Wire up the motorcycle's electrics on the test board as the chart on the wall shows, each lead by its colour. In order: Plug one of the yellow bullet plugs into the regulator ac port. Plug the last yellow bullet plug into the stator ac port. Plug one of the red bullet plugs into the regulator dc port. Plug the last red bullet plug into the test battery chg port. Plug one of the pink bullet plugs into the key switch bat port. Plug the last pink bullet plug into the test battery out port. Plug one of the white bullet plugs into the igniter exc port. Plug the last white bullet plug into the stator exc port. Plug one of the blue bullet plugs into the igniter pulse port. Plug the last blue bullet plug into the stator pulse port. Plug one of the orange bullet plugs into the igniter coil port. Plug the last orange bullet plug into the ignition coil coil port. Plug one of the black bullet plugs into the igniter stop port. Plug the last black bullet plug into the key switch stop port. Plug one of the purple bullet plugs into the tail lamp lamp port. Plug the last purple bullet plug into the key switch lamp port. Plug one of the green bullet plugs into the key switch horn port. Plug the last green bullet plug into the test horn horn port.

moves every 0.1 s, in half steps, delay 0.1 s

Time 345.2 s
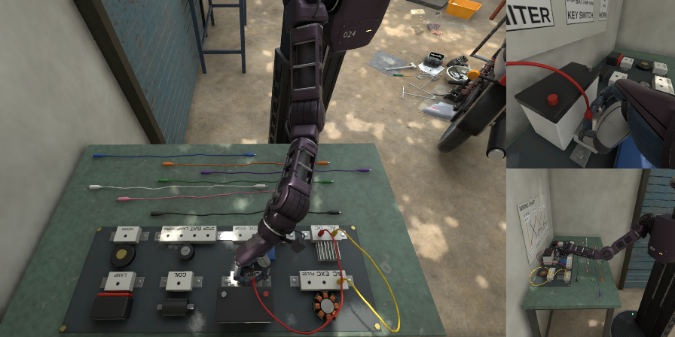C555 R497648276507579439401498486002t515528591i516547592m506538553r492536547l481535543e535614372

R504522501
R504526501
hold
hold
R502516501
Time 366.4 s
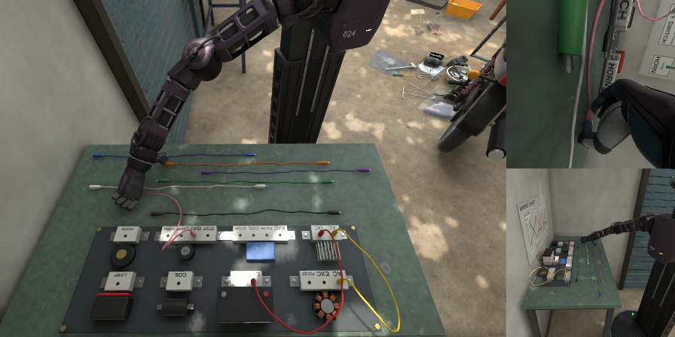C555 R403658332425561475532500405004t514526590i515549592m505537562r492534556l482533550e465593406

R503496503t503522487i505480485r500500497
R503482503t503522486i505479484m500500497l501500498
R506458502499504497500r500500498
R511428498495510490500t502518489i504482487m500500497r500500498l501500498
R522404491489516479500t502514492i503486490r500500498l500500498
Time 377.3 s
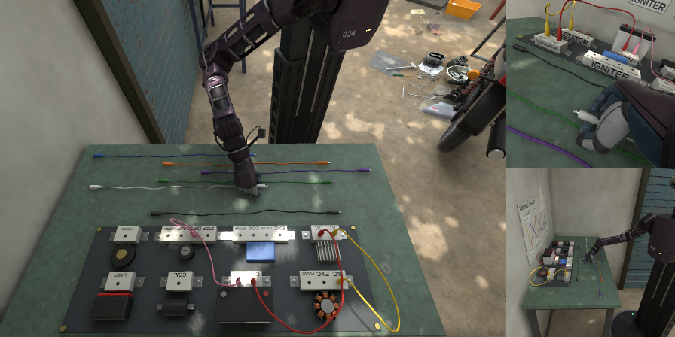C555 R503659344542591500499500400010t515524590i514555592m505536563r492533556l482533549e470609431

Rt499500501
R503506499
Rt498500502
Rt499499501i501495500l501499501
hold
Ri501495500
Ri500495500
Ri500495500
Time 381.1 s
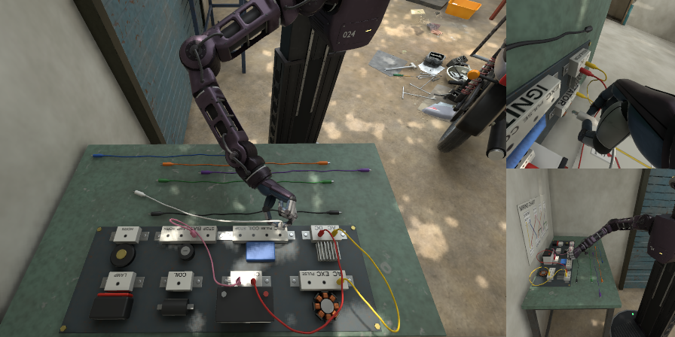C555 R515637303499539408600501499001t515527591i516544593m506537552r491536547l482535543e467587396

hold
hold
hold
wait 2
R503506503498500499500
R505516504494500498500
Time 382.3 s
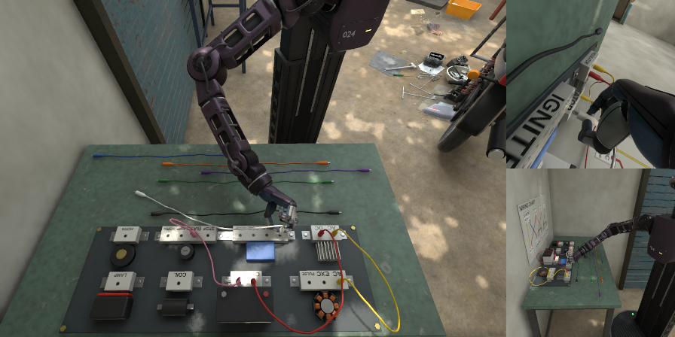C555 R516643303500535406600498499001t515527591i516544593m506537552r491536547l482535543e469594397

R499514502
R499514502
R499512502
hold
R500508500
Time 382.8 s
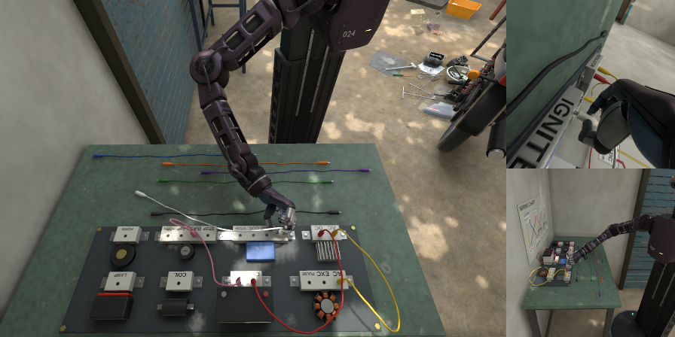C555 R516646303500535406600498499001t515527591i516544593m506537552r491536547l482535543e471596397

hold
hold
hold
R499508502
R497512501
R497516501
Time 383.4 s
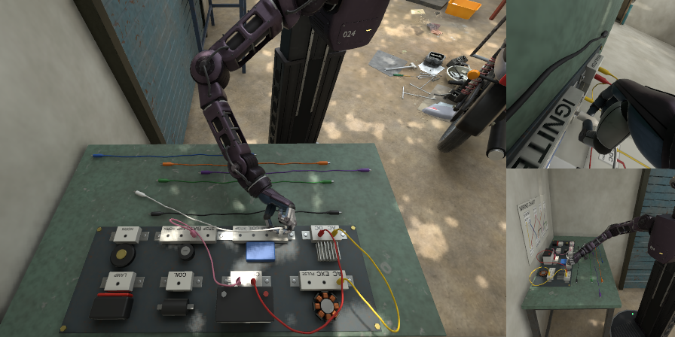C555 R516647303500535406600498499001t515527591i516544593m506537552r491536547l482535543e471597397

R497520501
R497522501
R496524499
hold
hold
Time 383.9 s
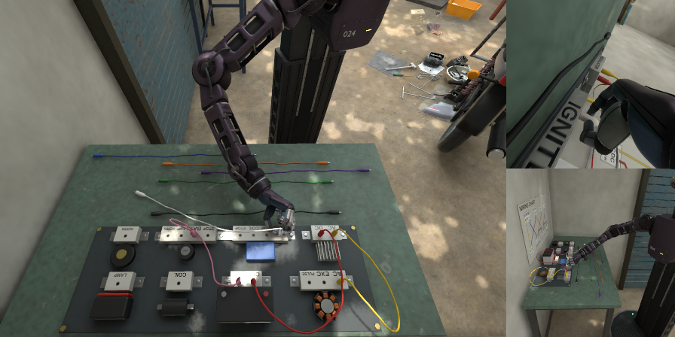C555 R516648303500534406600498500001t513528590i516545593m506537552r491536547l482535543e472598396

hold
R500502500
R501492503
R502490501
hold
hold
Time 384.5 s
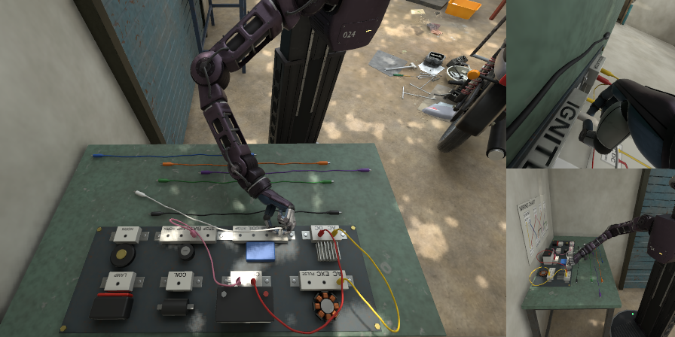C555 R516648303500536407600498499001t515527591i516544593m506537552r491536547l482535543e471597397

R501494503
hold
hold
R501504503
R499510502
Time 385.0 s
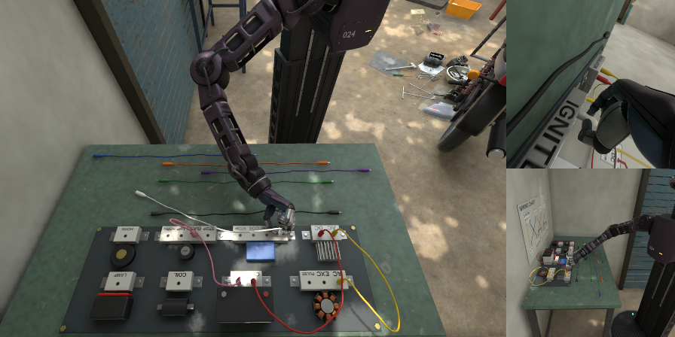C555 R515648303500535406600498499001t515527591i516544593m506537552r491536547l482535543e471597397

R497516501
R497520501
R496520500
R496522500
hold
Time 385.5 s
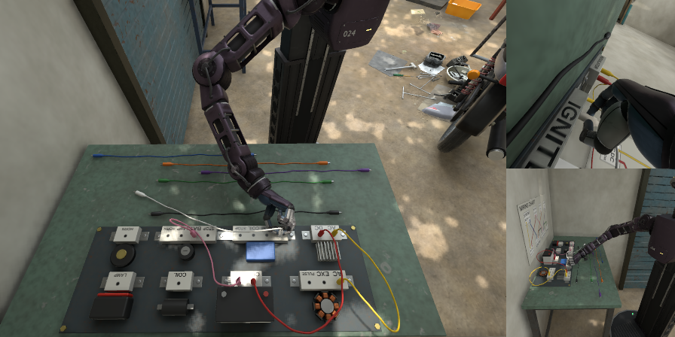C555 R515648303500534406600498499001t514528590i516545593m506537552r491536547l482535543e472598397

hold
hold
R499510502502500501500t502512494i503486491
R501500503500500500500t501500500i500499500
R501498503t500498500i500502500
R500498504t500496500i499504500
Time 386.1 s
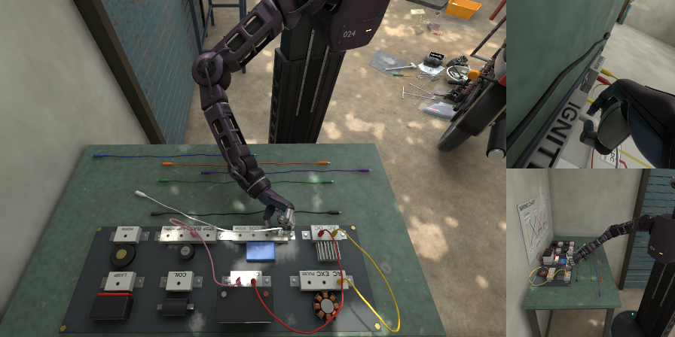C555 R515648303501534406600497500001t513527590i515545593m506537552r491536547l482535543e471598397

R501494515t500491501i499511499m500499502r500500501l500500501
R501486530500502500500t501494500i499511498m500499505r500499504l500499504
R494462551501508498500t501500500i499507498m500500506r500499503
R480440565503516497500i500501499m500501506r500499505
R455424562504530495500m500500505r500499504l501498503
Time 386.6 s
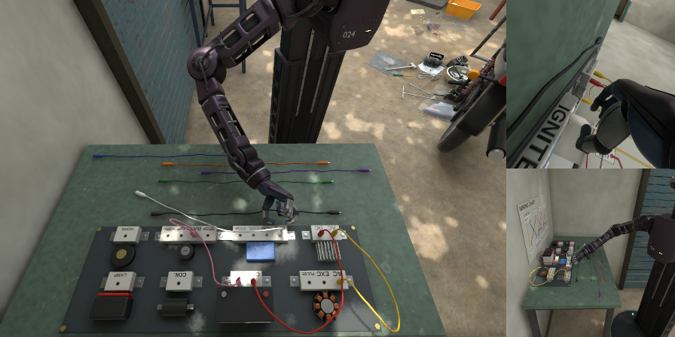C555 R514644310497535406600496496013t514521591i514557592m506537558r491535551l481534546e468597403

R433422548504542495500t500502500i500498500r500499504l501499503
R404442535507552494500r500500502e502536603
R383466527507558492500m500500501r500500501
R375488522508562490500r500500501l500500501
R375496520510566491500
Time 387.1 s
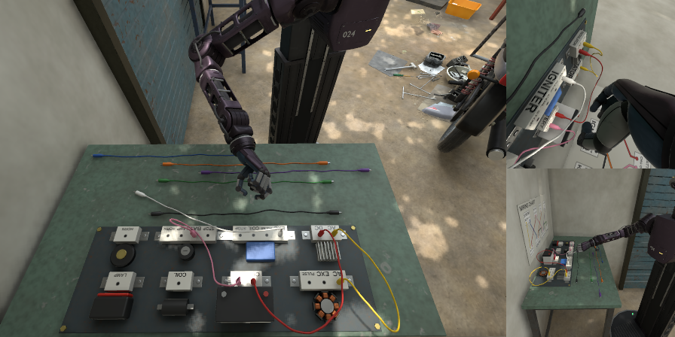C555 R492630321465541416591492459009t514524591i514555592m506536562r491534555l482533549e465601427

R375500520510568491500
R378500519510568491500
R378502519510568491500
R378502519510568491500
R378504519510568491500
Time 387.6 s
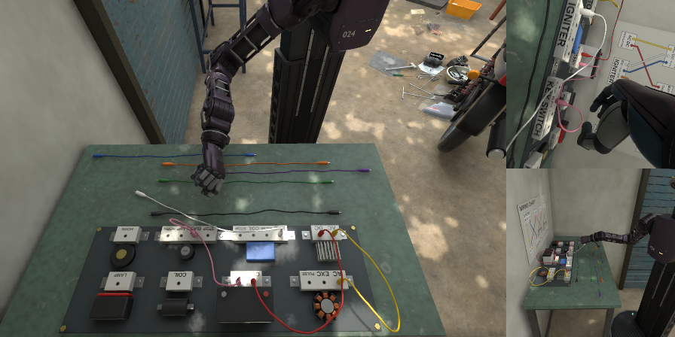C555 R464630326434550445560492421009t514524591i514555592m506537562r491534556l482532550e475615434

R380506519510566491500
R377514520509564493500
R379526521507562492500
R381536522507556492500
R390542521507550494500
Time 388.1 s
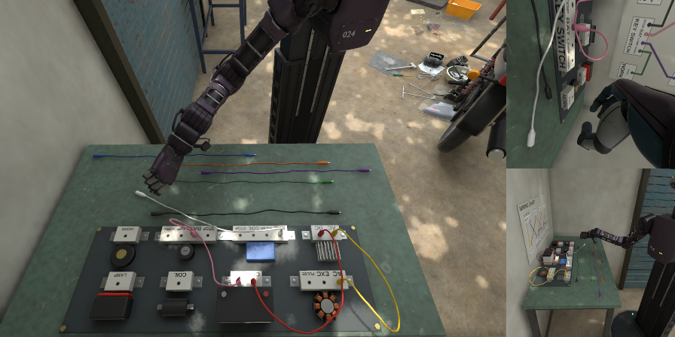C555 R430634333420559493506496400009t514524591i514555592m506537562r491534556l482532550e480620424

R415536517506538496500
R445526511503524497500
R474514505503512499500
R491504501
hold
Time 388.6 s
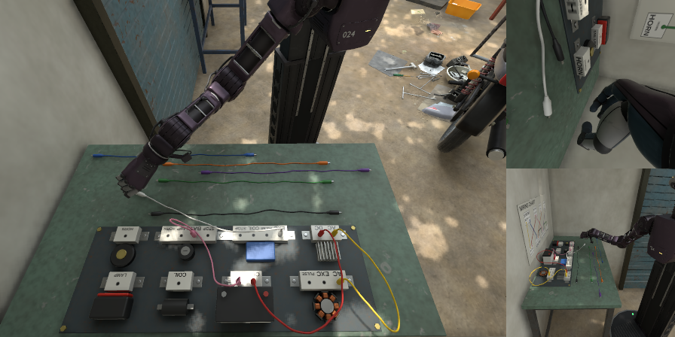C555 R414641338423562514483500402009t514524591i514555592m506537562r491534556l482532550e480618414

hold
hold
R504514501500498500500
R506532502
R505558504500494500500
R505572504497492501500
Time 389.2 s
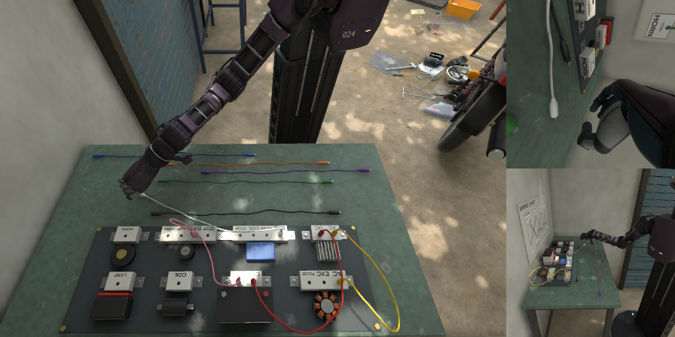C555 R414645338423562514483501401009t514524591i514555592m506537562r491534556l482532550e481619414

R504566506
R503546503
R503528499
R504522500
hold
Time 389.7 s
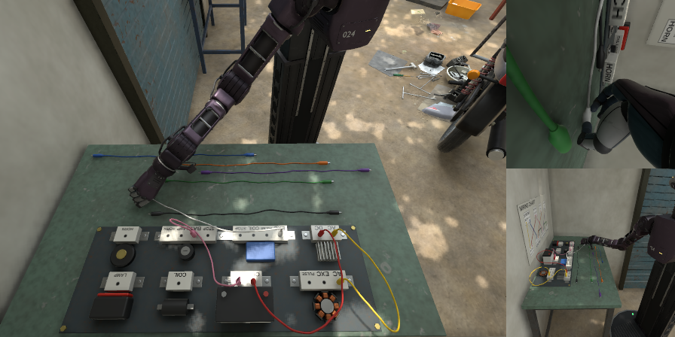C555 R414657338422561511486500401009t514524591i514555592m506537562r491534556l482532550e484621414

R502504501t501500500
hold
hold
Rt502505500i501495500
Rt501505500
hold
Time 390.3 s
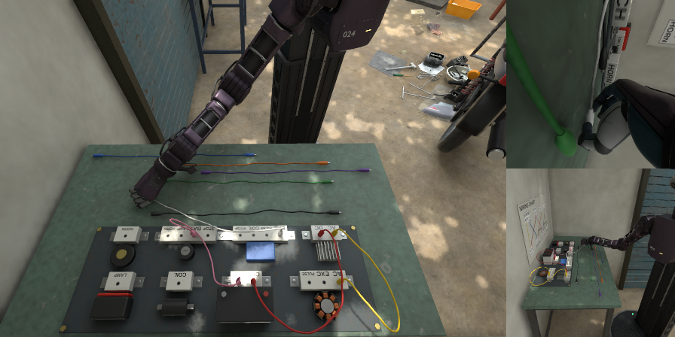C555 R414658338422561510486499401009t513524590i515555592m506537562r491534556l482532550e485622413

Ri501495500
Ri501495500
Ri501495500
Rt500498500i500499499
Rt501507496i501491495m500500499r500500499l500501499
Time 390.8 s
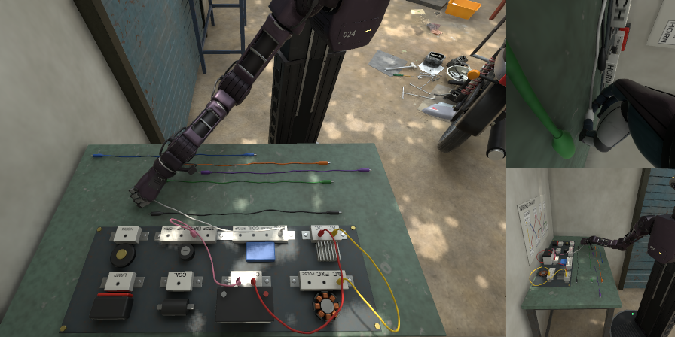C555 R414658337422561510487499401003t514528591i515551592m506537562r491534556l482532550e485622413

Rt503516490i504484489m500500497r500500497l501500498
Rt504522486i505479485
R503500503i505481486m500500497l501501498
R503490503t504522486i505480486m500500497r500500498l501500498
R504474501500500500500t504522485r500500498
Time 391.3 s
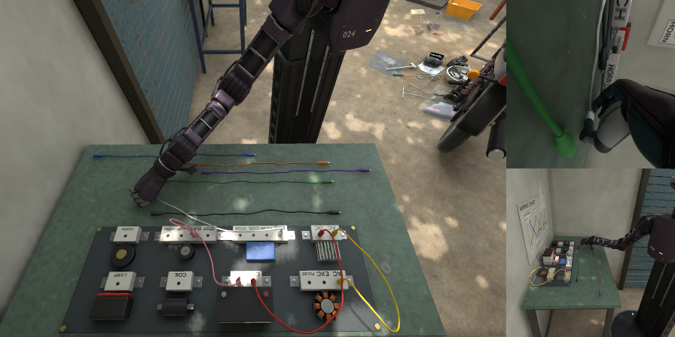C555 R414658338422561510486499401001t514529590i515549591m506537559r491534553l482533548e484622413

R508444496495502496500t504520486i505481487m500500497r500500498l500500498
R515418493491506490500t503516489i503485490r500500498l500500498
R528396487487510482500t502512493i502489494m500500497r500500498
R544386478484514475500t502513492i503488493r500501498l500501498
R571398465481516470500t502515491i502486491m500500498r500501498
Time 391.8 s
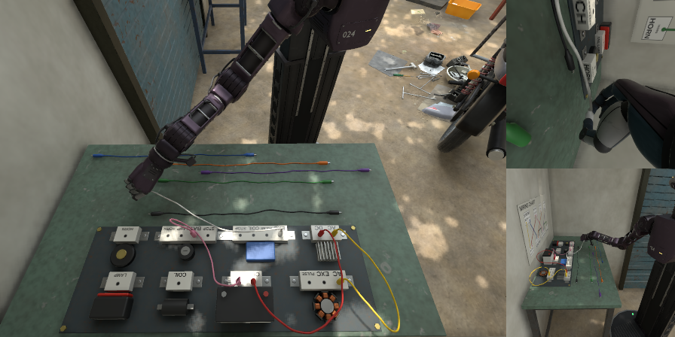C555 R417644337426567510483495402001t515529590i517548592m506537555r492533550l482533545e482620415

R594420454478518466500t503517490i502484489m500501499
R612454446477518466500t503519487i504482487r500501498l500501499
R619478444475520463500t504521485i505481485
R624494442476520461500t504522484i505480484r500501499
R622498441474520460500r500501499
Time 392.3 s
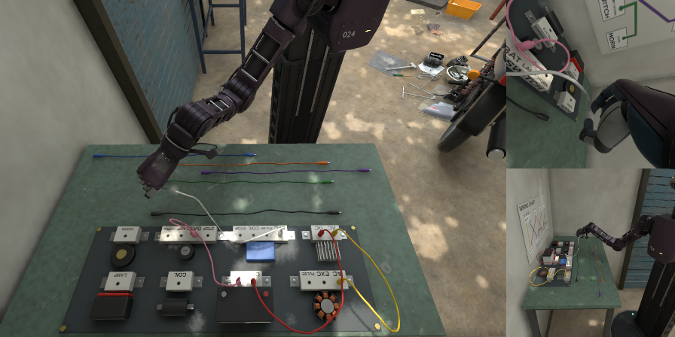C555 R440628326449586504466484407001t514529590i515548592m506538553r492535547l482535543e490621402

R622500441474520460500
R622500441472520460500e608510438
R619498444474520460500t503520486i504481486e626504438
R622500443474520460500t503519487i504482487m500500499e635496441
R623500444474520460500t503515491i503486491m500501499r499501499l500501499e619490455
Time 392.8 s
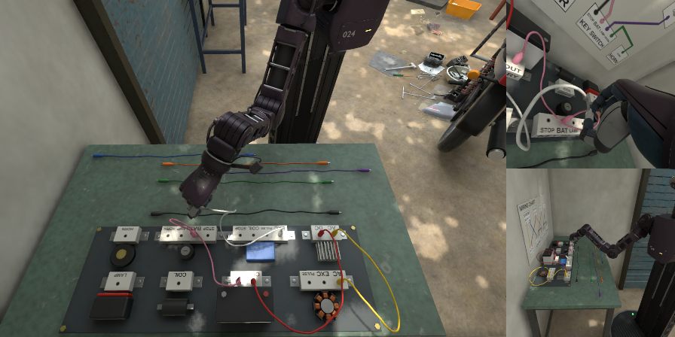C555 R470628311480597490445480419001t514529590i515548592m506538553r492536547l482535543e513624387

R622500443474520460500t502510494i502490494
R621500445473520462500r500501500
R621500445473520462500t502512492i502488492e577484488
R623500444475520463500t502514492i500486491l500499501e573482493
R624500442475520465500t503517490i501484489e551486495
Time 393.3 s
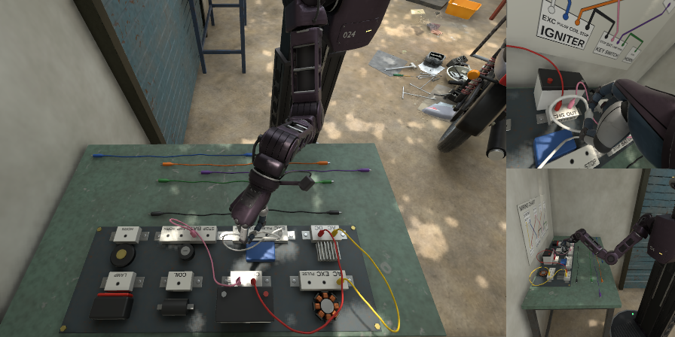C555 R501628296509595470426486434001t515529590i518548592m506538552r492537546l481536542e539621380

R624502442476518468500t504519488i504483487m500499501e527494497
R622508443480516469500t504521486i505481486e511496498
R609528447483512472500t504522485i505480485e500496496
R595550452485510477500t504524484i505479484e489498496
R559558467490506486500e477502498
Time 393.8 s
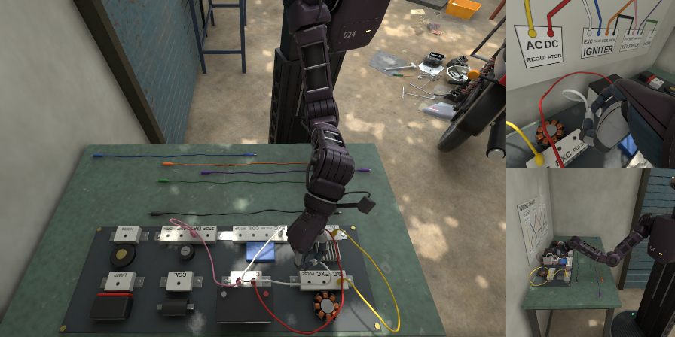C555 R531630280527583451415497448002t515529590i515548592m506538553r492537547l481535543e546618378

R528550483i505478483e475504499
R504528495e480504501
R499512502498500499500t503523485i505479484e490502503
Rt502519489i504482488m500501499l501501499e496500500
Rt502514492i503486492r500500499
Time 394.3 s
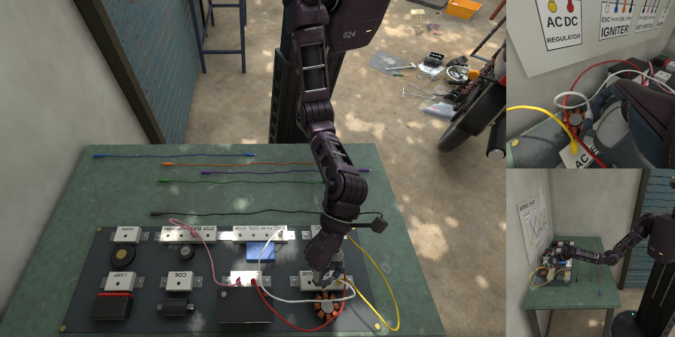C555 R539640275531579447413500450001t515529591i516548592m506538553r492537547l481535543e542619378

Rt502513493i503487492
hold
R501500503r500500501l500500501
R500506504501500503500
R498514506500500504500e489506502
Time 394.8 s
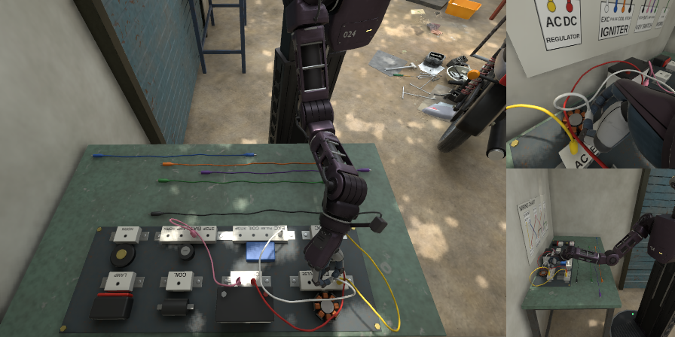C555 R539640275531579446413500450002t514529591i515548593m506538552r492537546l482536542e542619378

R498520506500500504500e482506502
R498522506500500504500e480506503
R499518504501500503500e485504501
R500516504e485504501
R501514503e487502500
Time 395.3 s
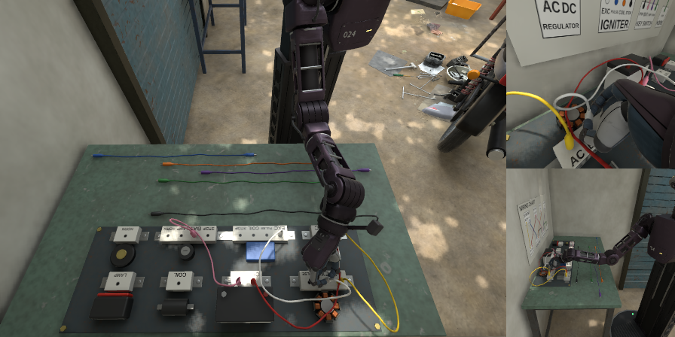C555 R538645276528580447413498451002t514529591i515548593m506538552r492537547l482536543e539620379

R501514503e485500499
R501512503e487500500
R500512504t502515492i503486492m500499501e487502500
Rt502517490i504484490
Rt502519488i504482488
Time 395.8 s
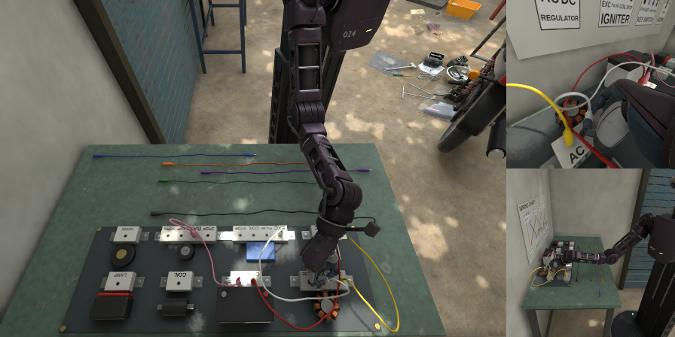C555 R538647276528580447413497450002t515528591i515548592m506538552r492537547l482536543e536620379

Rt502521487i504481486
Rt502523485i505479484
Rt503525483i505477482
R502508501
R502512501e494498500
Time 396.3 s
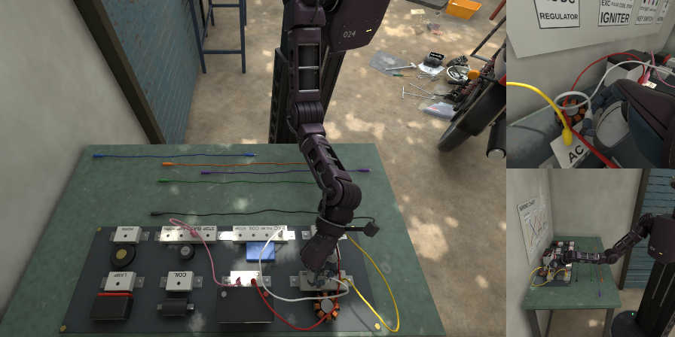C555 R538648276528580447413498450001t516529591i516548592m506538553r492537547l482536543e535620379

R504518501e490498498
R504522501e487500500
R504524501e489502500
R502524501e489502500
R504524501e492500499
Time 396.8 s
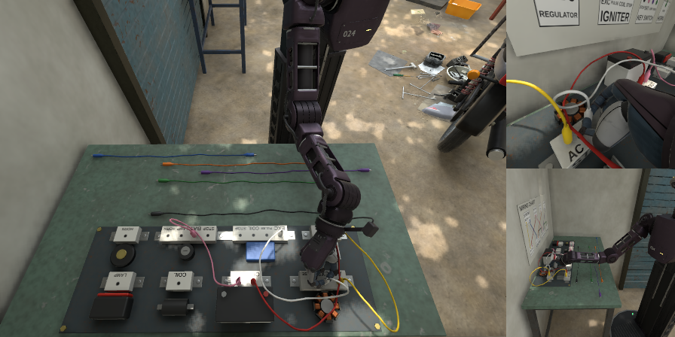C555 R538649276528579446413497450001t517529591i516548592m506538553r492537547l482536543e533620378

hold
hold
hold
R501504503
R499496502
R499494502
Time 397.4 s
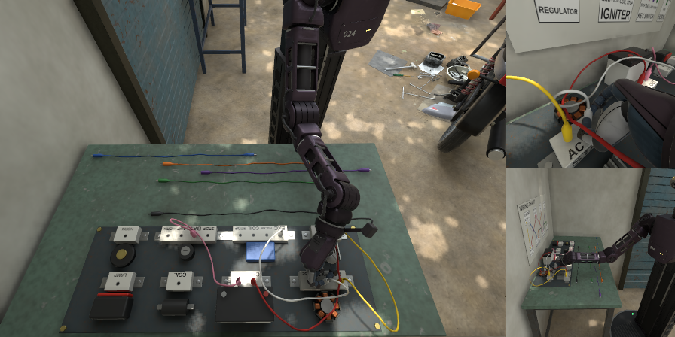C555 R538650276528580446413497450001t517529591i516548592m506538553r492537547l482536543e532620378

hold
Rt501524483i505478482
Rt501520488i504482487m500501499r500500499
Rt500515492i503486491l500500499
Rt500514492i503488492l500499500
R499498502t499506496i501495496m500499504r499500502l500500501
Rt498498498i500504498m499498509r500497505l501498504
Rt498495499i499508499m499499507r500496506l501498505
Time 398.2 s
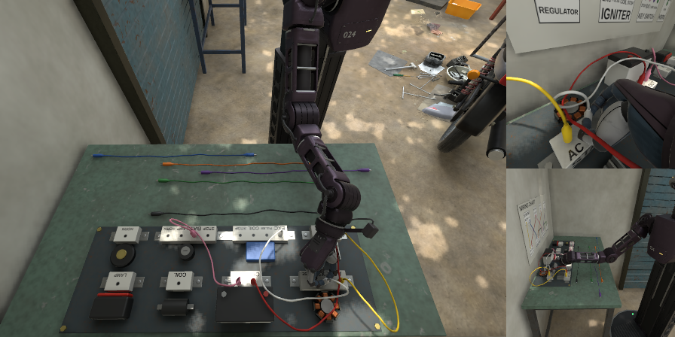C555 R538649276528580447413498450002t516529592i515548593m506538553r492537547l481535543e532620378

R497492507t498495499i499508499r500498506
R494480515t499496500m500500502r500500504
R486460531502498501500t500499500i500501500m500500502r500501503l500500501
R477438551501492503500r500500502l500500501
R464426574503484503500m500500502l500500501
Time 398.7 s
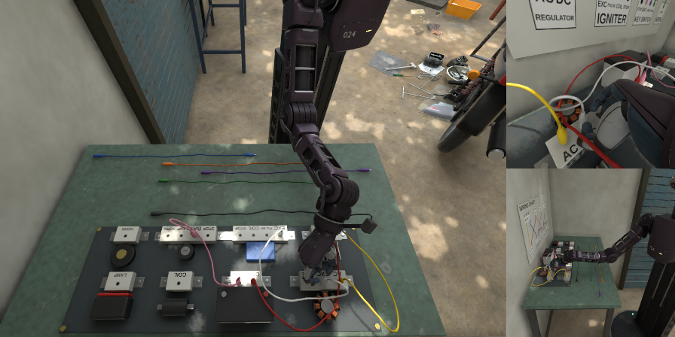C555 R536646279528580447413498450010t514523590i514556591m505537561r492534554l482533548e530622380

R451430593502474505500l500500501
R443448607504466506500l500500501e397524570
R437470617506460507500
R436488621506458507500
R434496620506456507500l501500501e358478607
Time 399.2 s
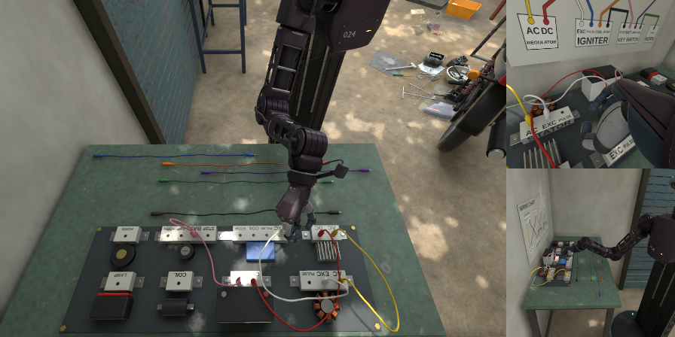C555 R524632301535583456426496433010t514524590i515555592m505536562r492534556l482533549e510628395

R435498623506454507500e331440616
R435498623508452507500e344420621
R438498622508452507500
R438498620508452507500
R438502620506454507500
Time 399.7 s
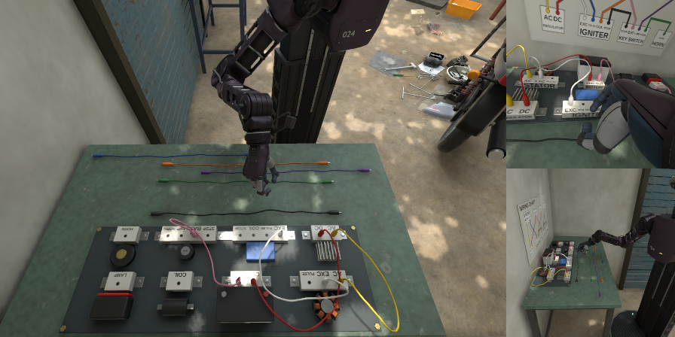C555 R508632331543587475456496410009t514524590i515555592m505536563r492534556l482533550e477617424

R436508619506458507500e474448622
R436514619506462507500e493458617
R438518614506466507500e511474602
R447520596505472504500e521490580
R462516569503480503500e522498555
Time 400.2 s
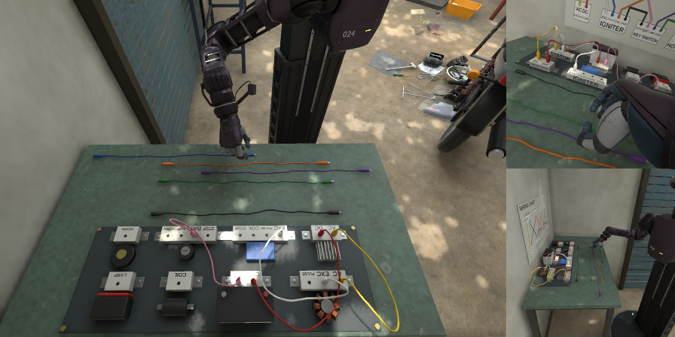C555 R493634361543590494489499401009t514524590i515555592m505536563r492534556l482533550e471605452

R479510539
R492506516502496501500
hold
hold
hold
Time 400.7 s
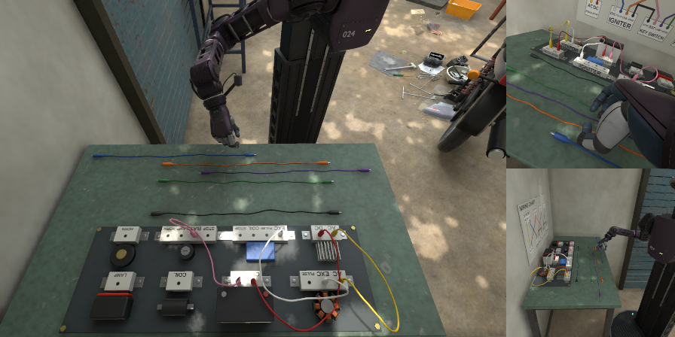C555 R487636371542591499498500400009t514524590i515555592m505536563r492534556l482533550e474605460

R508510501
R516524504
R529548509500498500500
R537566510
R535576509
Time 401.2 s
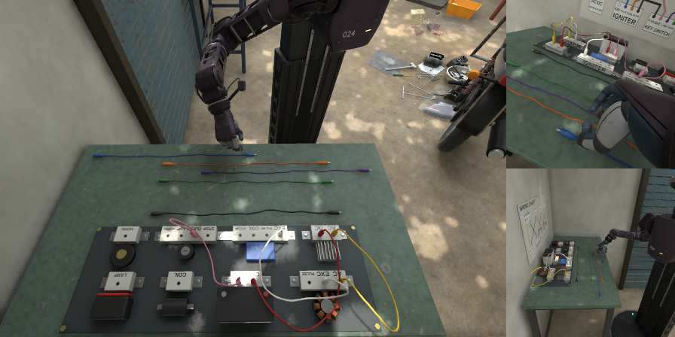C555 R491643372542591500499500400009t514524590i515555592m505536563r492534556l482533550e476606461

R527576508
R518560504
R509542503500500500500
R504526500
R502520501
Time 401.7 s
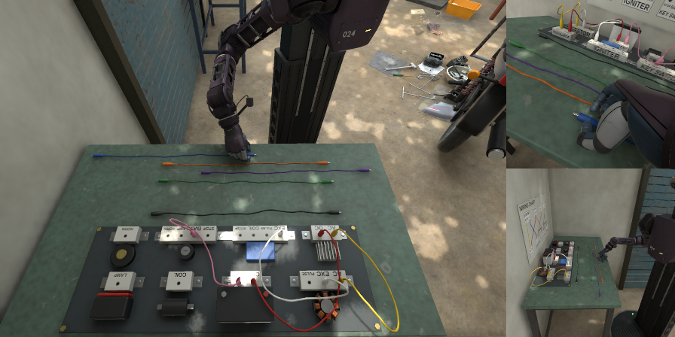C555 R495658373542591500499500400009t514524590i515555592m505536563r492534556l482533550e482613463

R501510498
hold
hold
Rt499504501i500496501
hold
Ri500495500
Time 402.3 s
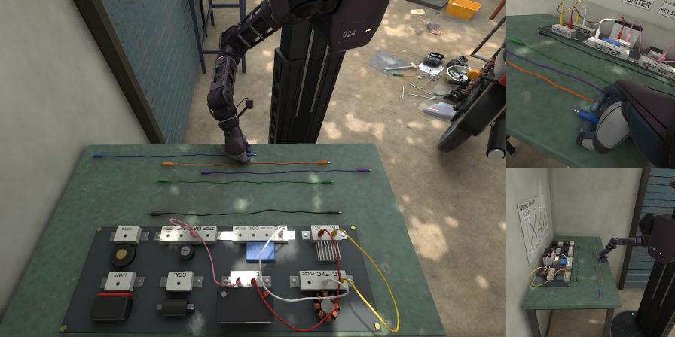C555 R495659373542591500499500400009t515524590i515554591m505536563r492534556l482533550e483613462

Rt499503500i500495500
Ri501495500
Ri500495500
Rt500501498i501496498
Rt501511494i502489493m500500498r500500498l500500498
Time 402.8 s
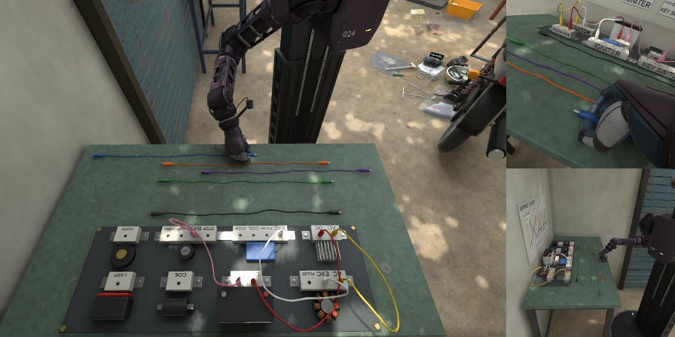C555 R495659373542591500499500400002t515527590i515548592m505536563r492534556l482533550e483613462

Rt502519488i504483487m500500497
Rt502521487i503482486r500500497
R503500499t503522487i503481485m500500497l500500498
R503488499i504481486m500500497r500500498
R503472499497498501500r500500498l501500498
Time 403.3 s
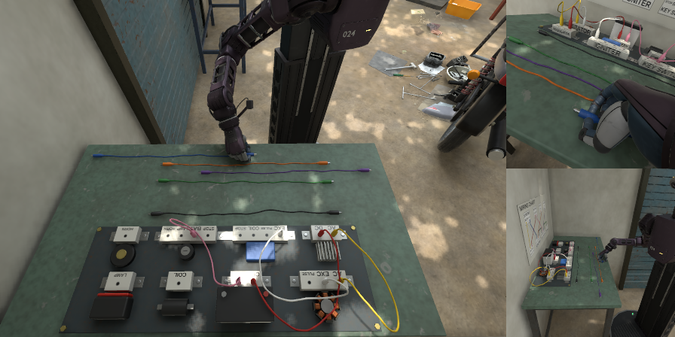C555 R495659373542591500499500400000t515529589i516547590m505537559r492534553l482533548e483613462

R505446493489490507500t502519488i504482488m500500497r500500498l501501498
R507428488480480514500t502515492i503486492r500500498
R509416471466466523500t501510495i502490495m500500498r500500498l500500498
R509416459455454530500m500500498r500500498l500500498
R513426441447448534500t501510495m500500498r500500498
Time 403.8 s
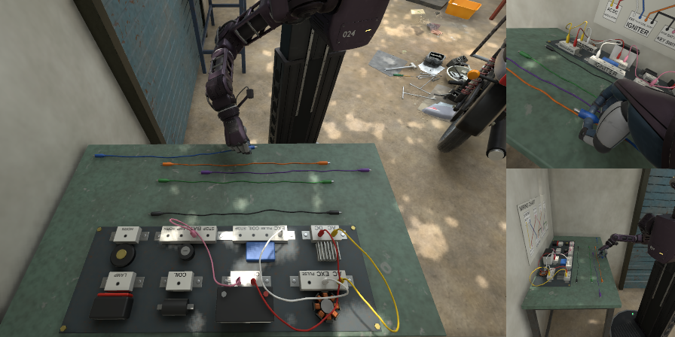C555 R495646371535594493512488402000t515529590i516547591m505537555r492533550l483534545e479609463

R515442431444446535500t502512494i503488493r500501498
R516462423444446535500t502514492i503486491m500501499l500501499
R515478420444446537500t502517490i503485489m500501499
R516490418444448537500t502519489i504483488r500501499
R516496418444446537500t503521487i505481486
